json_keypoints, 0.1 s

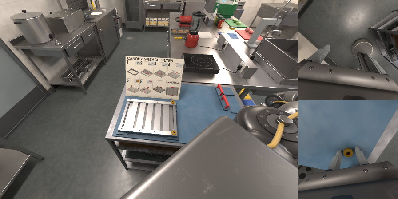R 59 -719 28, 0 0 -100, -20 -98 0, 42. L 418 475 325, 0 0 -100, 0 -100 0, 110. Base. Head -35 48. Camera 115 -45 699, 55 -38 -74, -57 -82 0
{"right": {"points": [59.4, -719.5, 147.5, 65.3, -688.6, 27.6, 53.0, -749.6, 27.4]}, "left": {"points": [417.5, 475.2, 445.5, 417.4, 410.2, 325.5, 417.8, 540.2, 325.5]}, "base": [0.0, 0.0, 0.000], "head": [-0.611, 0.837]}

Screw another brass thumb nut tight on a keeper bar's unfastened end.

{"right": {"points": [58.5, -718.9, 147.5, 61.2, -708.2, 27.5, 56.8, -730.0, 27.5]}, "left": {"points": [417.5, 475.2, 445.5, 417.5, 410.2, 325.5, 418.0, 540.2, 325.4]}, "base": [0.0, -0.1, 0.000]}
